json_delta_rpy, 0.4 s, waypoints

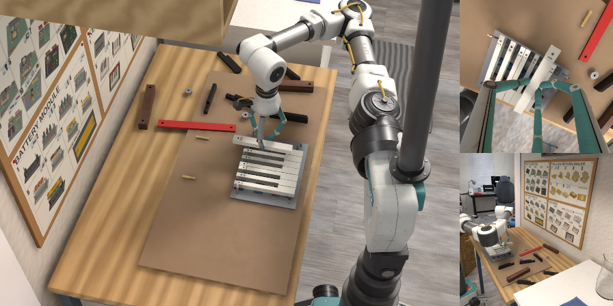R 319 -337 101, 0 0 -100, -23 -97 0, 17, tips 0 -21 199, 8 9 197, -8 9 197. Base. Camera 367 888 1513, 3 -64 -77, -100 -3 -1

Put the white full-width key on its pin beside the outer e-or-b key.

{"arm": {"position": {"x": -40.1, "y": -43.3, "z": -26.9}, "rotation": {"roll": -0.2, "pitch": 0.1, "yaw": 2.4}, "grip": 0.01, "thumb": {"thumb_x": 0.0, "thumb_y": 11.2, "thumb_z": -3.1}, "index": {"index_x": -2.2, "index_y": -7.7, "index_z": -2.0}, "middle": {"middle_x": 2.1, "middle_y": -7.7, "middle_z": -1.9}}, "base": {"forward": 0.1, "left": -0.2, "turn_left": 0.0}}
